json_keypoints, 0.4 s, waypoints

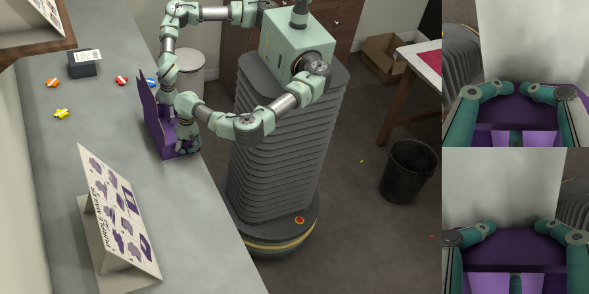R 510 -103 881, 1 -8 -100, -88 47 -5, 64, tips 0 -40 146, 35 20 147, -34 20 146. L 502 126 889, 0 0 -100, 85 53 0, 14, tips 0 16 142, 13 -4 142, -14 -7 142. Base. Camera 933 1374 2269, -29 -63 -72, -93 36 6
{"right": {"points": [508.5, -92.6, 1000.4, 546.6, -122.4, 882.8, 472.7, -82.7, 878.8], "thumb": [0.0, -40.0, 146.4], "index": [34.9, 20.0, 146.5], "middle": [-34.4, 19.8, 146.5]}, "left": {"points": [502.1, 125.9, 1008.8, 515.9, 135.4, 888.8, 487.2, 117.5, 888.8], "thumb": [0.0, 15.7, 142.4], "index": [12.6, -4.0, 141.7], "middle": [-14.2, -6.8, 142.0]}, "base": [0.0, 0.0, 0.000]}

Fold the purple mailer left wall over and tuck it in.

{"right": {"points": [507.6, -90.2, 991.2, 551.4, -125.8, 874.6, 465.2, -79.7, 869.2], "thumb": [0.0, -39.7, 146.3], "index": [34.8, 20.4, 146.5], "middle": [-53.8, 28.9, 148.5]}, "left": {"points": [503.1, 127.5, 1057.0, 515.2, 135.0, 936.9, 490.3, 119.6, 937.0], "thumb": [0.0, 12.2, 140.8], "index": [9.1, -5.5, 140.8], "middle": [-13.8, -6.5, 141.9]}, "base": [0.1, 0.0, 0.000]}
